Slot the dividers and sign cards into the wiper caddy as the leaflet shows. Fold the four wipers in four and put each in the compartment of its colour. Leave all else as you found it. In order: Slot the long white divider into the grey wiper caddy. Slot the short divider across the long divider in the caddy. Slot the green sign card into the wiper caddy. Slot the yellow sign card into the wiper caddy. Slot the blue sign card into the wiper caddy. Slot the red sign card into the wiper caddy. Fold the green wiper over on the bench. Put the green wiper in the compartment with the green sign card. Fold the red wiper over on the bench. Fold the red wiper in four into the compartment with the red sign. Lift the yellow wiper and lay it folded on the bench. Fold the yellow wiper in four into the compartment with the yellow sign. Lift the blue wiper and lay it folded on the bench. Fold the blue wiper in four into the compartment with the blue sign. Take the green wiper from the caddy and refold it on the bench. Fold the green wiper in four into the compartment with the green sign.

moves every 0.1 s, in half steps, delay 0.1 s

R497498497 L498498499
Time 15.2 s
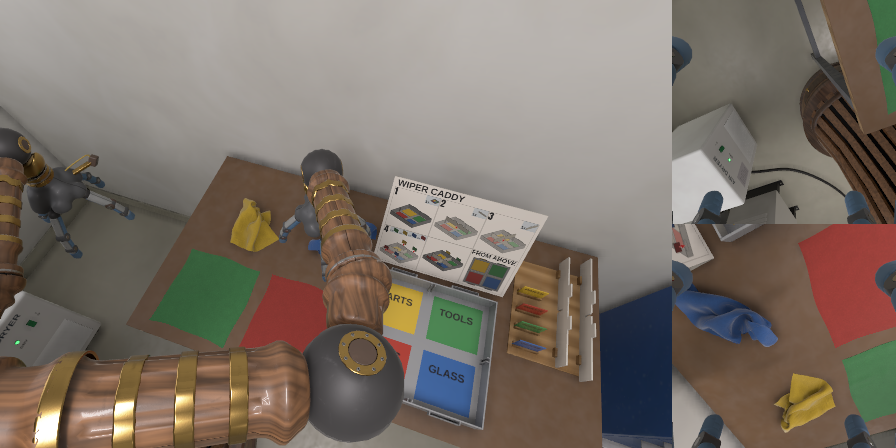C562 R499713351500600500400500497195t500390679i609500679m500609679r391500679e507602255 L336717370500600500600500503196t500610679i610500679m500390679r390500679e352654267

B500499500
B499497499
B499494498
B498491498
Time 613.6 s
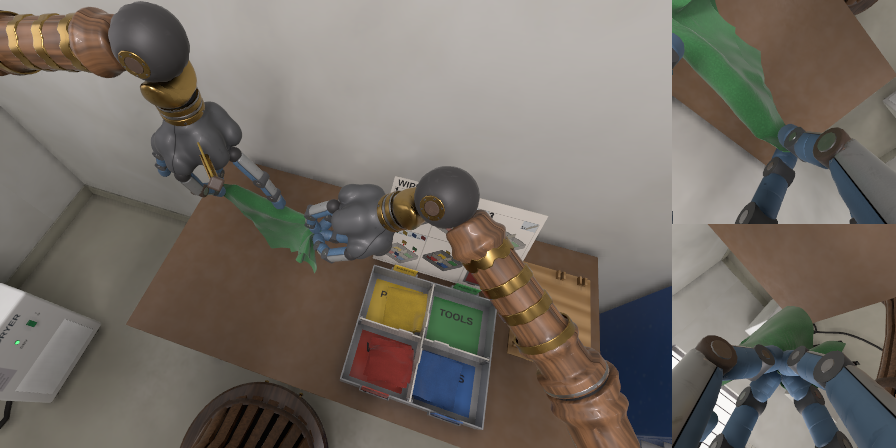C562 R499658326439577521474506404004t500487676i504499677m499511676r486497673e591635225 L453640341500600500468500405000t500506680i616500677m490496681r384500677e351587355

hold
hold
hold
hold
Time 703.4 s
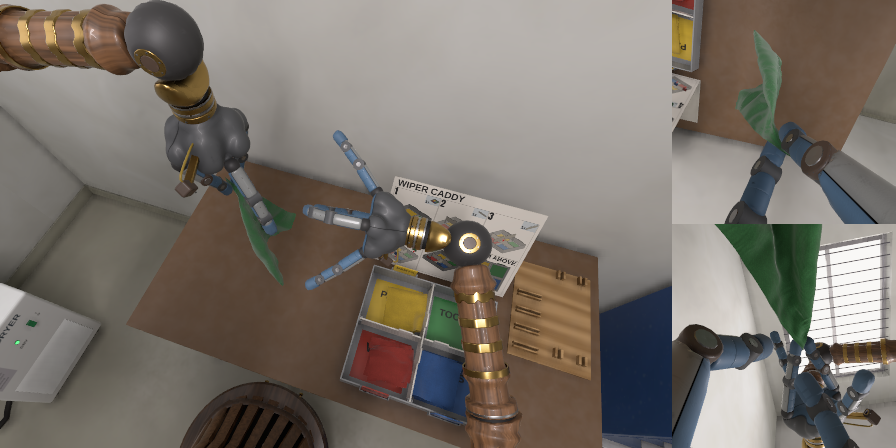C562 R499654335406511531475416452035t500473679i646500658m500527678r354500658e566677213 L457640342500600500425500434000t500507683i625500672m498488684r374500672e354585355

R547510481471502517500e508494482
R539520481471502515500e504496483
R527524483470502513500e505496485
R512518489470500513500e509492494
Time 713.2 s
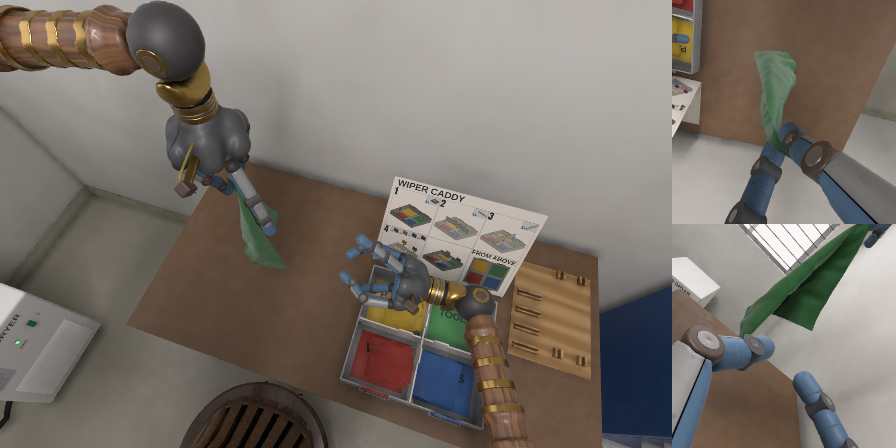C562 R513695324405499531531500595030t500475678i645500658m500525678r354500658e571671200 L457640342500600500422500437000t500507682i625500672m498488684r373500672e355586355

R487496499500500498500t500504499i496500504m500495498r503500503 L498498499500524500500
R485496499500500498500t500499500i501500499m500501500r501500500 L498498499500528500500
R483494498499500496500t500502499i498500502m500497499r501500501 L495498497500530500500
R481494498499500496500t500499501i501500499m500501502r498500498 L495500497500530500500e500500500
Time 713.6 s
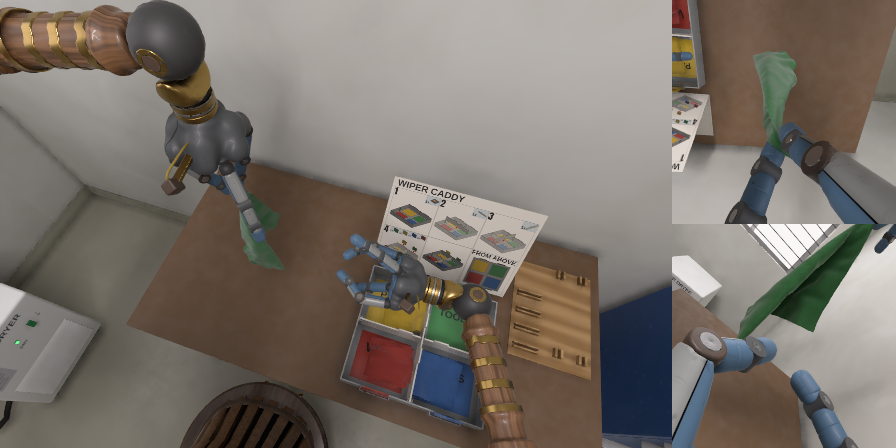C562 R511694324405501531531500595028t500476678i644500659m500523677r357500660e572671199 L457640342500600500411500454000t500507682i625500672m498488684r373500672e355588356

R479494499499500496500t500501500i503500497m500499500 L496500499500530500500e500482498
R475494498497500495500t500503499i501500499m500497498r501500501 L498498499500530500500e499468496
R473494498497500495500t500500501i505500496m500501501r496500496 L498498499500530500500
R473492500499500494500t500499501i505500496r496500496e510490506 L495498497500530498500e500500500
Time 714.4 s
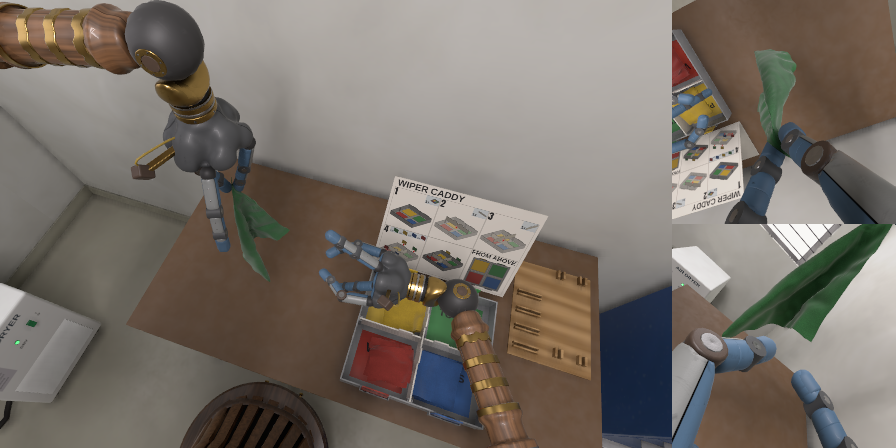C562 R502692324405509531531500595028t500477679i645500659m500524679r357500660e574667199 L457640342500600500400500497000t500507682i625500672m498488684r373500672e354584355

R471494499499500494500i504500496r499500499 L498500499500530500500
R471494499499500494500i504500496 L497500497502530500500
R471492499499500494500 L495498497502530500500e504504501
R471492499499500494500i504500496 L496498499500530500500
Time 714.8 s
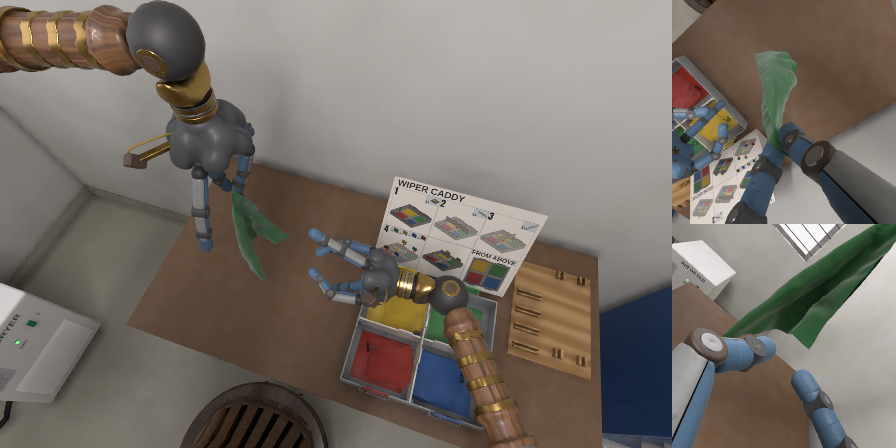C562 R495691324406514531531500595028t500476679i643500660m500524679r354500657e576665200 L457640342500600501403500524000t500507682i625500672m498488684r373500672e355586355

R471492499499500494500 L496500499500530500500
R473494500497500495500e513488513 L497500497500530500500
R475492500499502494500e516484515 L497498497500530500500e502500500
R475494500499500494500 L498498499500530500500e495478497
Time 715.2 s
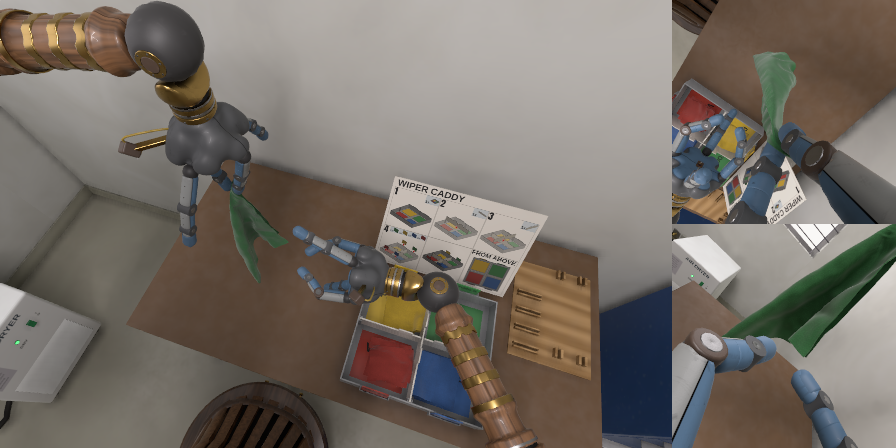C562 R489690324407519531531500595028t500476679i643500660m500524679r354500657e579662202 L457640342500600500411500546000t500507682i625500672m497488684r373500672e355587356

R477494497499500496500 L496498499500530500500e495464495
R479494497499500496500 L496498499500528500500
R481494498 L495498497500528500500
R485496499500500498500 L495498497500530500500
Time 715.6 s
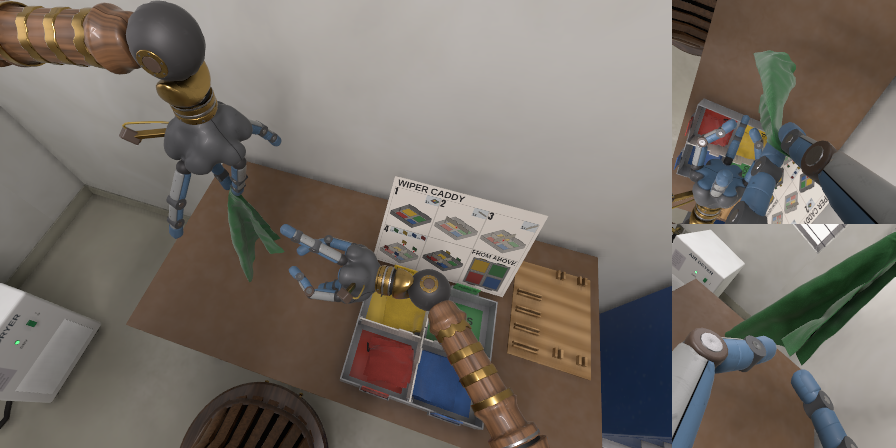C562 R485689324407522530531500595028t500476679i643500660m500524679r354500657e580659204 L457640342500600500424500565000t500507682i625500672m497488684r373500672e354583355

R488498501500500498500 L498498499500526500500e502506501
R490498500500500498500 L498498499500522500500
R491496498500500498500 L498498499500516500500
L498498499500508498500
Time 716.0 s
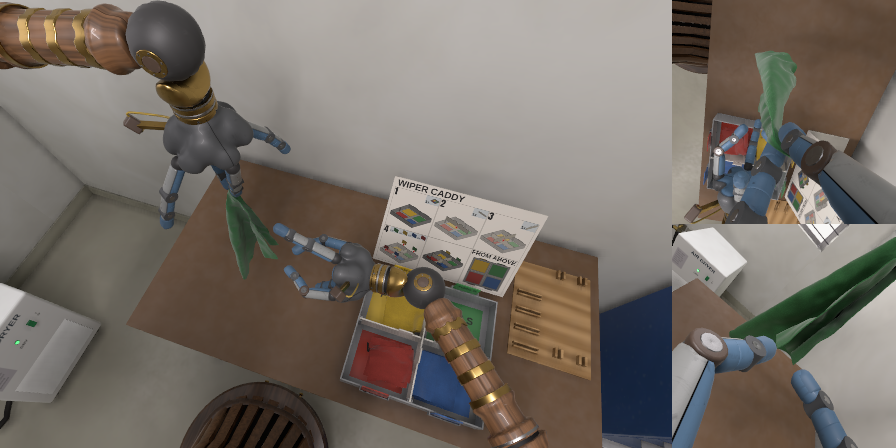C562 R483689325408523530531500595028t500476679i643500660m500524679r354500657e581658205 L457640342500600500439500579000t500507682i625500672m497488684r373500672e355584355

hold
L495500497
L495500497500500500500
hold
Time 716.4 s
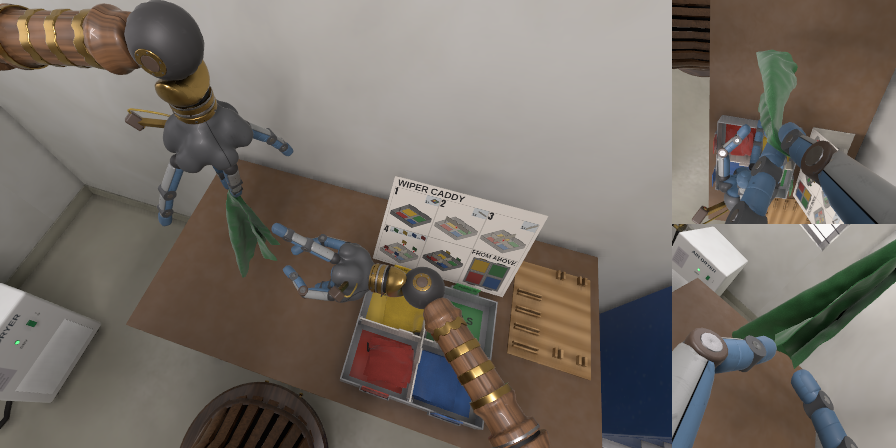C562 R483689324408523530531500595028t500476679i643500660m500524679r354500657e581658205 L457640342500600500440500580000t500507682i625500672m497488684r373500672e354585355

hold
hold
hold
hold
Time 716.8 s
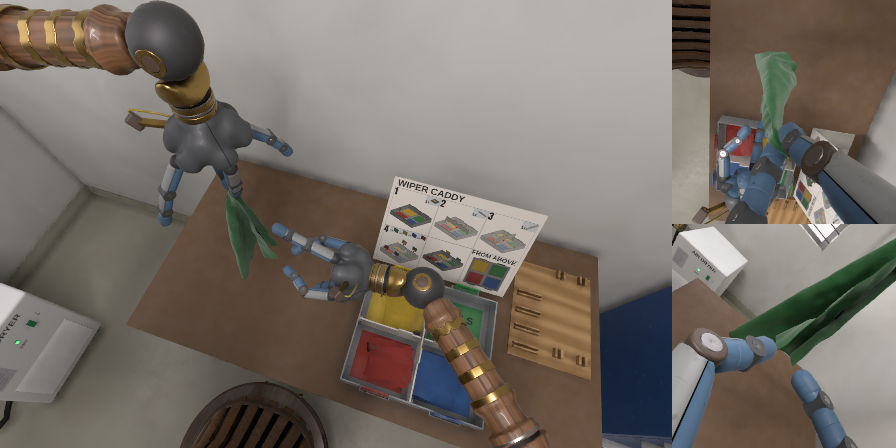C562 R483689324408523530531500595028t500476679i643500660m500524679r354500657e581658205 L457640342500600500440500580000t500507682i625500672m497488684r373500672e354585355

hold
hold
hold
hold
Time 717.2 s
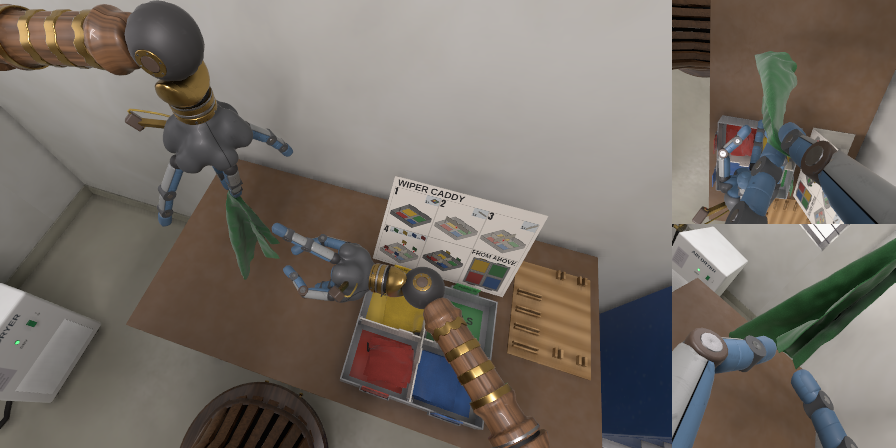C562 R483689324408523530531500595028t500476679i643500660m500524679r354500657e581658205 L457640342500600500440500580000t500507682i625500672m497488684r373500672e354585355

hold
hold
hold
hold
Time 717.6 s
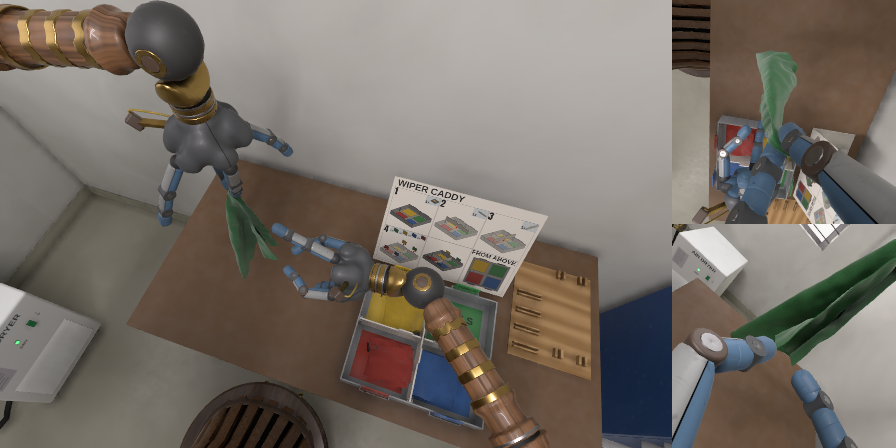C562 R483689324408523530531500595028t500476679i643500660m500524679r354500657e581658205 L457640342500600500440500580000t500507682i625500672m497488684r373500672e354585355

hold
hold
hold
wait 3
R494500499
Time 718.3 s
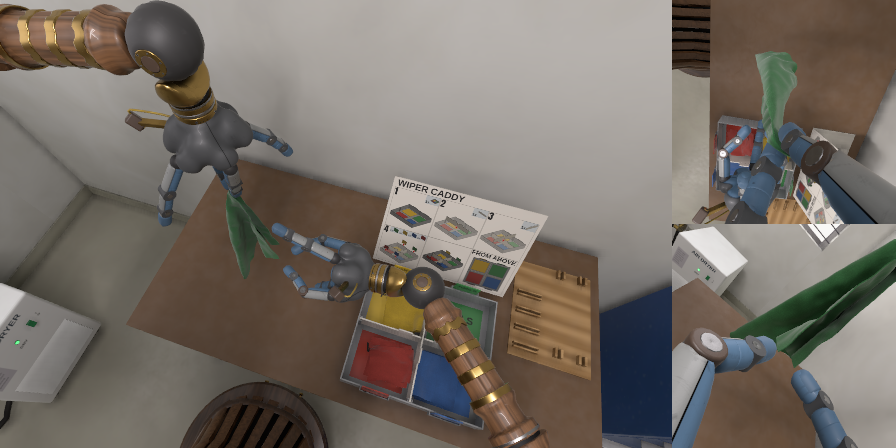C562 R483689324408523530531500595028t500476679i643500660m500524679r354500657e581658205 L457640342500600500440500580000t500507682i625500672m497488684r373500672e354585355

R490500500
R484500504
R481502505
R477504505
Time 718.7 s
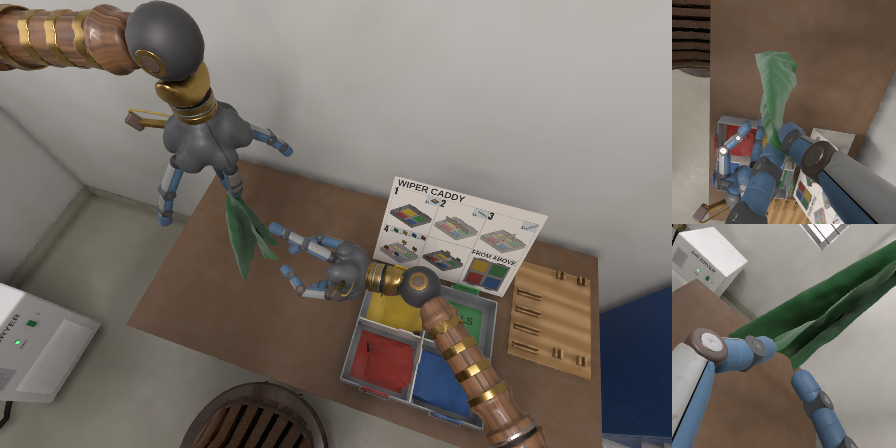C562 R480689325408523530531500595028t500476679i643500660m500524679r354500657e580659206 L457640342500600500440500580000t500507682i625500672m497488684r373500672e354585355

R475504508
R473502508
R475504506
R477504505
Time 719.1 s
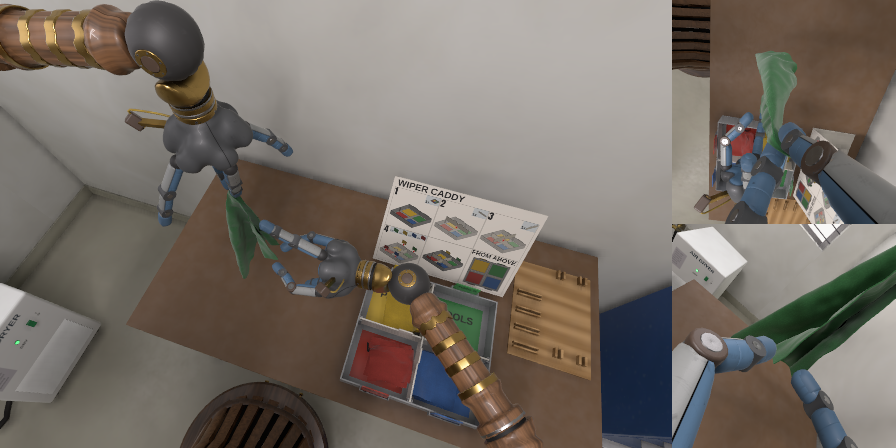C562 R475691327408523530531500595028t500476679i643500660m500524679r354500657e579661210 L457640342500600500440500580000t500507682i625500672m497488684r373500672e354585355

R479502505e501500520
R484500504
R490500502
hold
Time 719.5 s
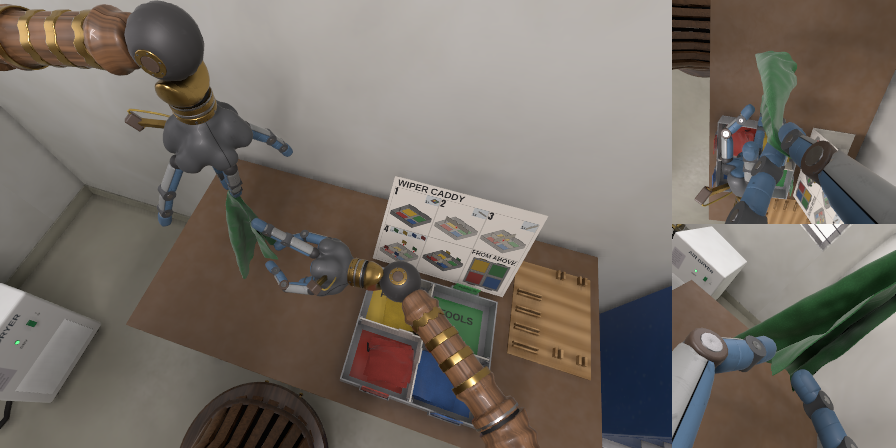C562 R472691329408523530531500595028t500476679i643500660m500524679r354500657e579661213 L457640342500600500440500580000t500507682i625500672m497488684r373500672e354585355

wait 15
Rt500501500i503500497m500498500
Rt500505500m500494500
Rt500505500
Rt500505500m500494500
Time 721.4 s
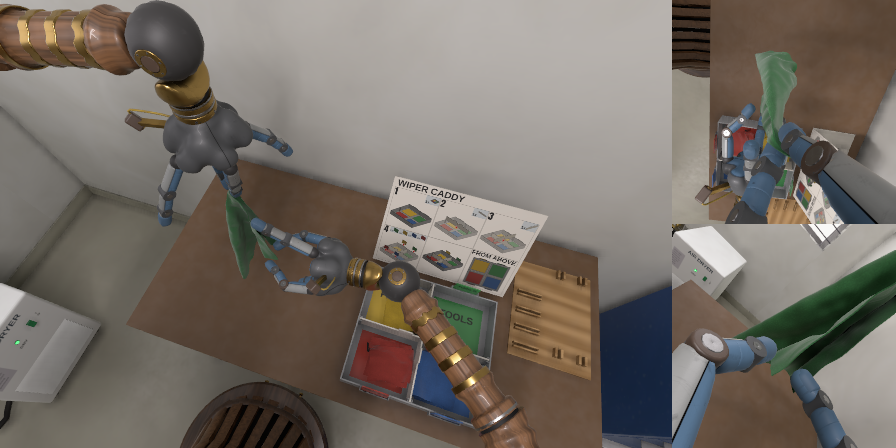C562 R472691329408523530531500595022t500479679i642500661m500521679r354500657e579661213 L457640342500600500440500580000t500507682i625500672m497488684r373500672e354585355

Rt500505500m500494500
Rt500505500m500494500
Rt500505500m500493499
Rt500505500m500493499
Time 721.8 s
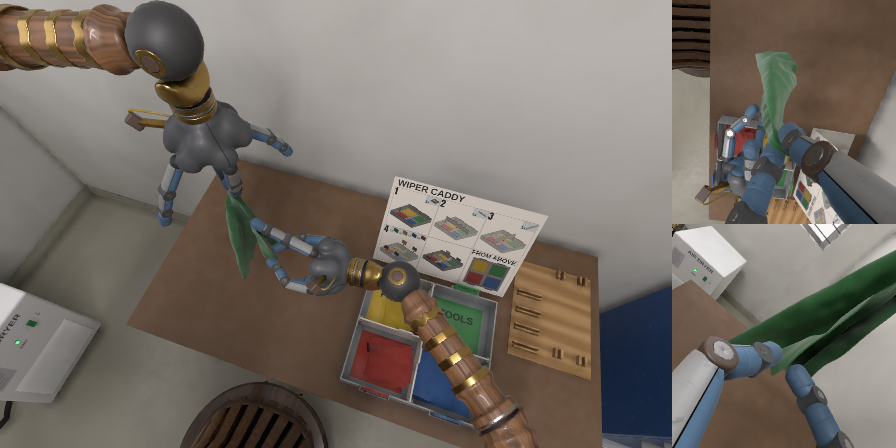C562 R472691329408523530531500595009t500486679i642500661m500514680r354500657e579661213 L457640342500600500440500580000t500507682i625500672m497488684r373500672e354585355

Rt500505500m500494500
Rt500506500m500495500
Rt500506499m500493501
Rt500508500m500492500
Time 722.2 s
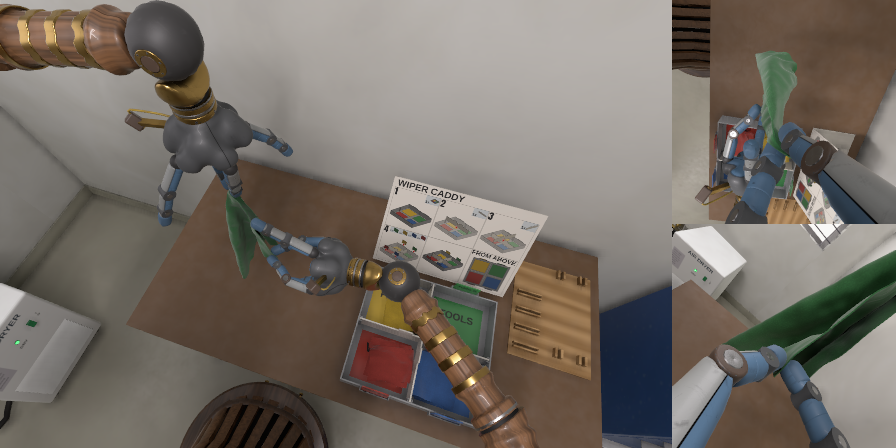C562 R472691329408523530531500595000t500490680i642500661m500509681r354500657e579661213 L457640342500600500440500580000t500507682i625500672m497488684r373500672e354585355

Rt500508499
Rt500509495i502500498m500486494r503500503
Rt500512492i498500502m500480490r507500506
Rt500513491i494500505m500478489r507500506
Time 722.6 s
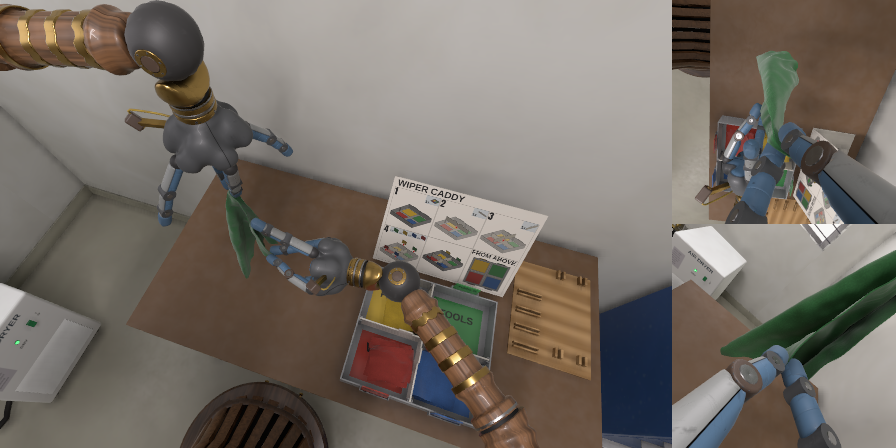C562 R472691329408523530531500595000t500492682i642500661m500509684r354500658e579661213 L457640342500600500440500580000t500507682i625500672m497488684r373500672e354585355

Ri492500506r508500506
Ri492500506r508500506
Ri494500504r508500506
Ri494500504r508500505
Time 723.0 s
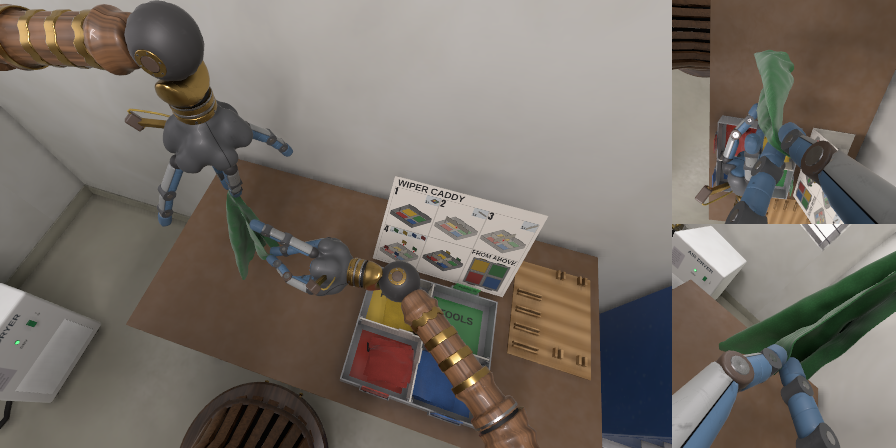C562 R472691329408523530531500595000t500490682i633500668m500507682r365500666e579661213 L457640342500600500440500580000t500507682i625500672m497488684r373500672e354585355

Ri495500503r508500505
Ri495500503r508500505
Ri496500502r508500505
Ri496500502r507500504
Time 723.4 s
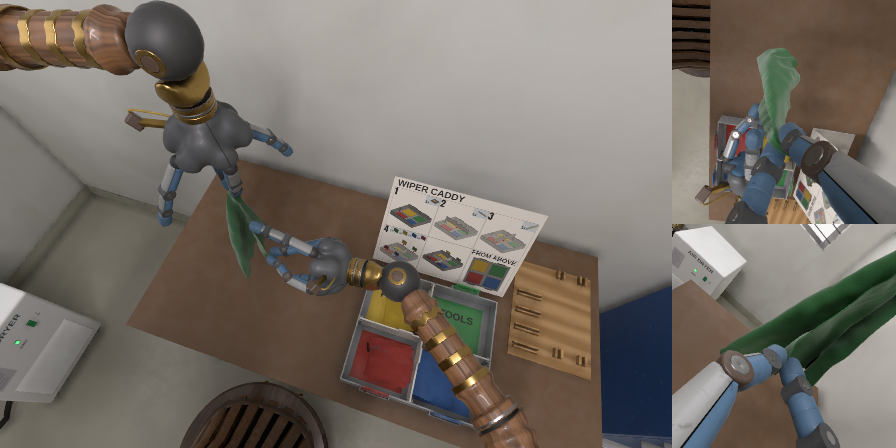C562 R472691329408523530531500595000t500490682i627500672m500507682r375500673e579661213 L457640342500600500440500580000t500507682i625500672m497488684r373500672e354585355

Ri496500502r504500502
Ri495500502
Rr501500500
Ri496500502r502500500
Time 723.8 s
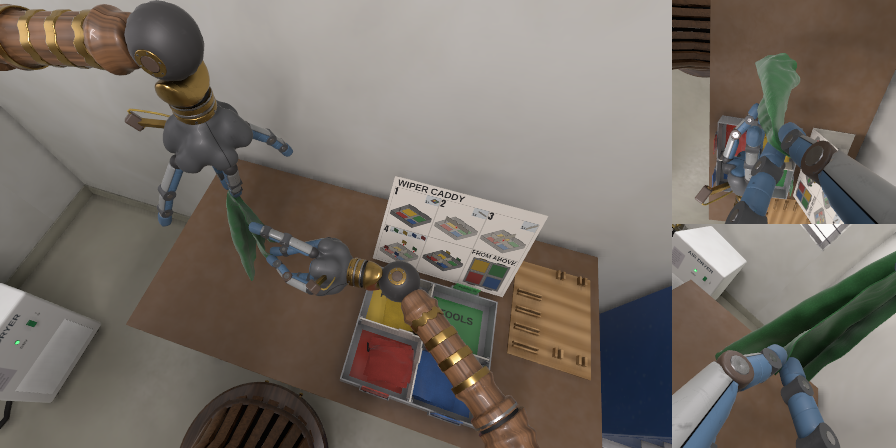C562 R472691329408523530531500595000t500490682i621500675m500507682r380500676e579661213 L457640342500600500440500580000t500507682i625500672m497488684r373500672e354585355

Ri495500502r502500501
Rr503500501
Rr503500501
hold
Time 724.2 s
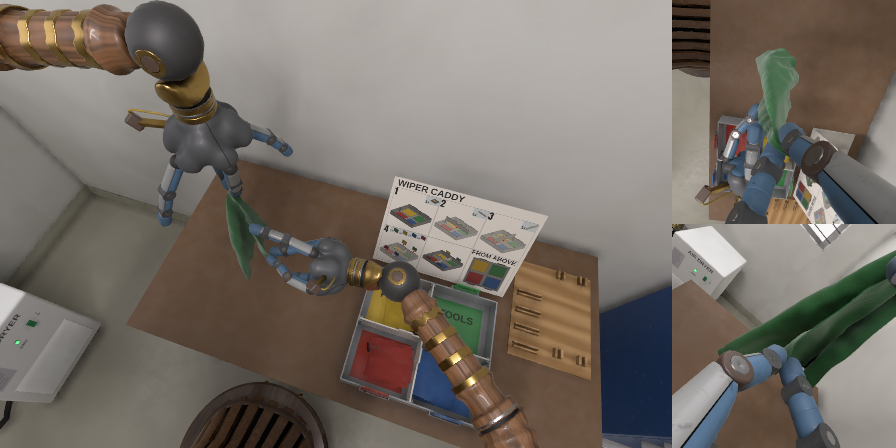C562 R472691329408523530531500595000t500490682i616500677m500507682r383500677e579661213 L457640342500600500440500580000t500507682i625500672m497488684r373500672e354585355

hold
hold
hold
hold
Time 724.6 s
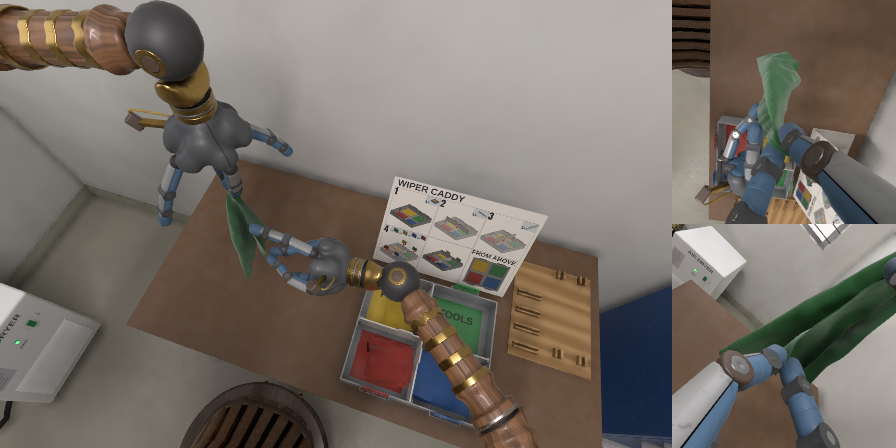C562 R472691329408523530531500595000t500490682i615500677m500507682r385500677e579661213 L457640342500600500440500580000t500507682i625500672m497488684r373500672e354585355

hold
hold
hold
hold
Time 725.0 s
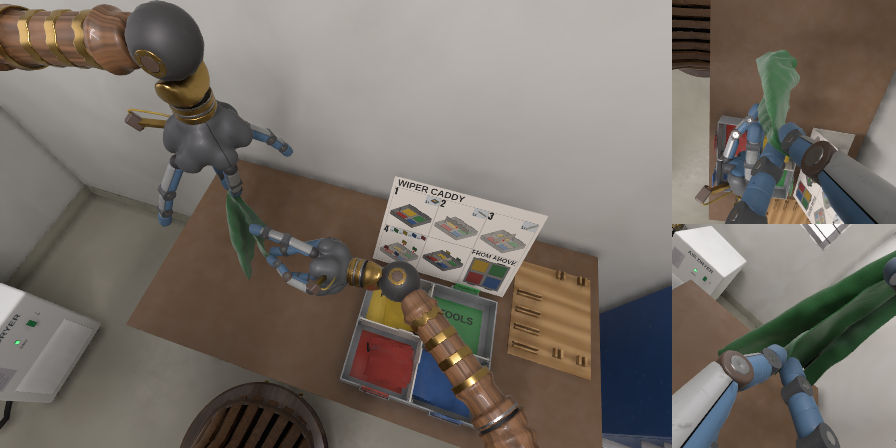C562 R472691329408523530531500595000t500490682i615500677m500507682r385500677e579661213 L457640342500600500440500580000t500507682i625500672m497488684r373500672e354585355

hold
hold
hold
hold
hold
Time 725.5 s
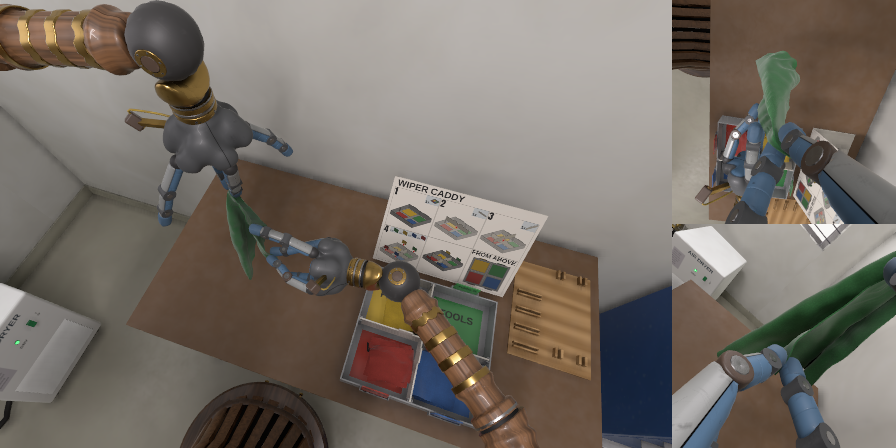C562 R472691329408523530531500595000t500490682i615500677m500507682r385500677e579661213 L457640342500600500440500580000t500507682i625500672m497488684r373500672e354585355

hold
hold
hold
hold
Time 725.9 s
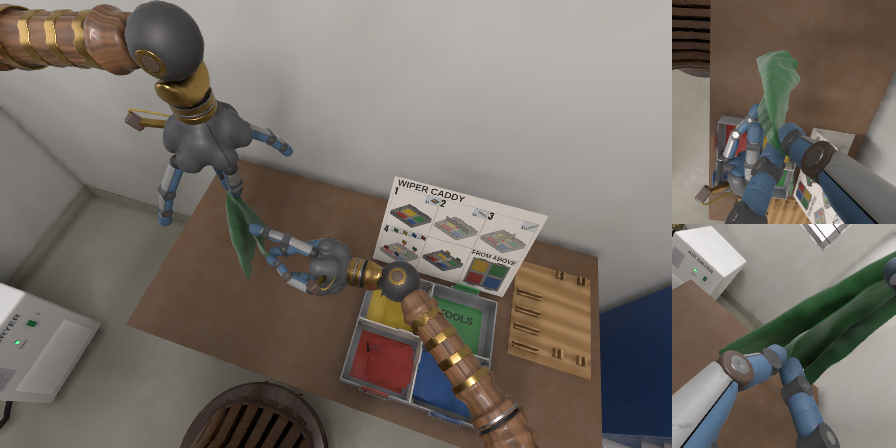C562 R472691329408523530531500595000t500490682i615500677m500507682r385500677e579661213 L457640342500600500440500580000t500507682i625500672m497488684r373500672e354585355

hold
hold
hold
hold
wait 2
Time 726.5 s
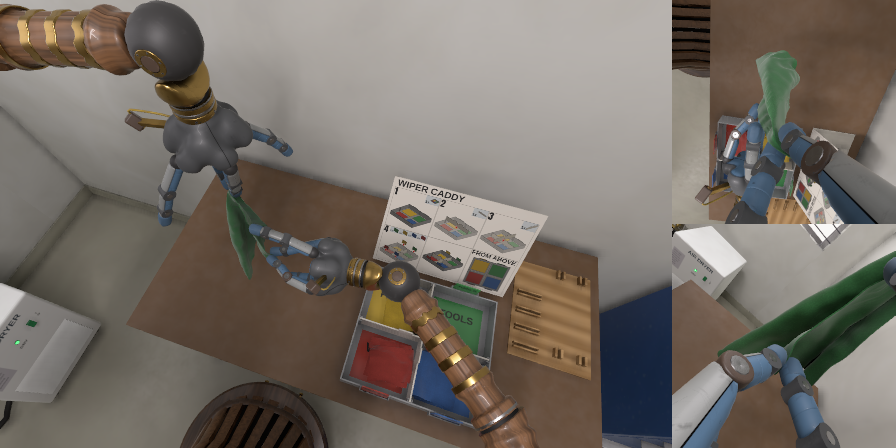C562 R472691329408523530531500595000t500490682i615500677m500507682r385500677e579661213 L457640342500600500440500580000t500507682i625500672m497488684r373500672e354585355

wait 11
R497500497 L495500497500498500500
R497502495t500514493m500483491 L493504496500494500500t500489495m503516492r501500501
R497504495t500513493m500484492 L493506496500492500500i498500501r503500502
R497504495500500498500 L493504496502490500500i497500501r504500502
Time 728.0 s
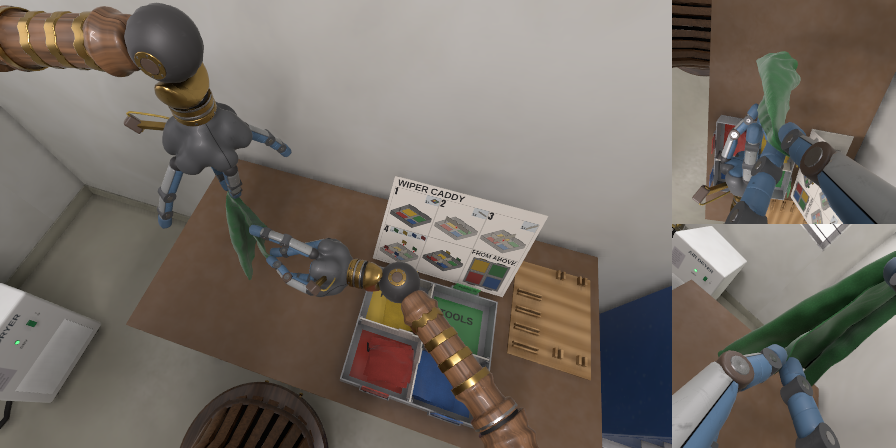C562 R472692328408523530531500595000t500490682i615500677m501507682r385500677e579661212 L457641342500600500437500578000t500506682i625500672m497488684r374500672e354585355

R499504494t500513493m499485493 L491504496502490500500i497500502m503517492
R499502494500502498500i501500500r499500500 L491506496500490500500i498500501r503500501
R499502494497502497500i502500499m499486493r498500499 L490506494500490500500e494498499
R501504496t500512494i502500499r498500499 L490506494500488500500
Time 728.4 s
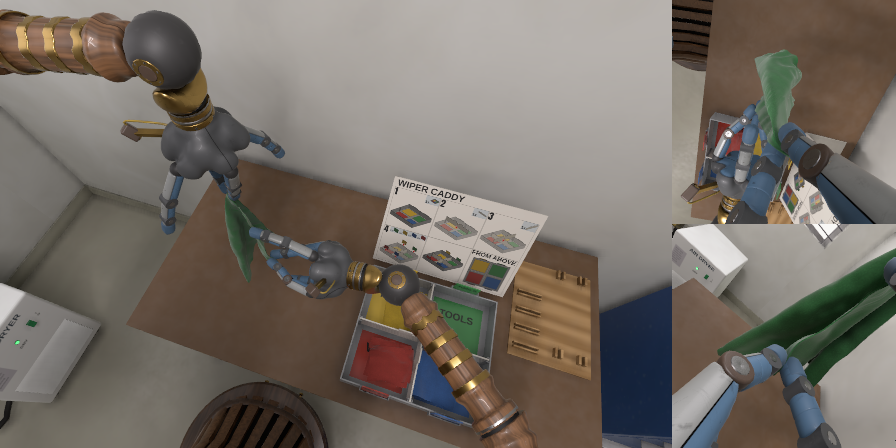C562 R472693327408525531532501595000t500490682i616500677m501507683r384500677e580660211 L455642341500600501431500573000t500507682i622500674m497488684r379500674e353585355

R501504496499500496500i502500499r498500499 L491508496500488500500
R501504494499500496500i502500499r498500499 L491508496500488500500i499500500
R501502494499502496500i502500499r498500499 L490506494500488500500
R501502494497502497500i502500499r498500499 L492506494500488500500
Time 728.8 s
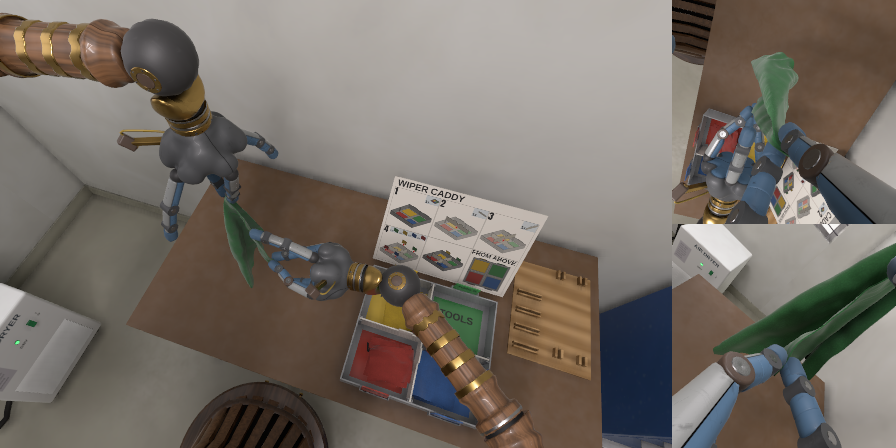C562 R473694326409528531532501595000t500490682i618500676m501507683r382500676e581658211 L454644341500600501425499566000t500507682i621500674m497488684r379500674e351585355

R501502494497500495500i502500499m499486493r498500499 L492508494500486498500
R503504493499500494500 L490508494500486498500
R503504493499502494500 L488508494500486500500
R503502493497502495500 L488508494500486500500
